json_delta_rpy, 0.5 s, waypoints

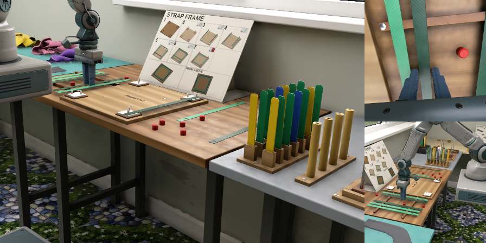R 500 138 23, 0 0 -100, 7 100 0, 23. Base. Camera -549 -1202 422, 73 62 -31, 65 -76 3

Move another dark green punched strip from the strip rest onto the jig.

{"arm": {"position": {"x": -0.1, "y": 0.1, "z": -0.2}, "grip": 0.00}, "base": {"forward": 0.1, "left": 0.0, "turn_left": 0.0}}
